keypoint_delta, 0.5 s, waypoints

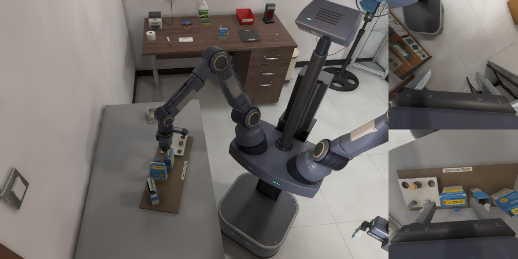R -125 976 773, 0 100 0, -12 0 -99, 86. L 565 842 279, 0 100 0, 81 0 -59, 110. Base. Camera 1930, 0 73 68, 100 0 0

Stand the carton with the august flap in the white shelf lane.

R500546500501499501501499501 L500500500 B500500500
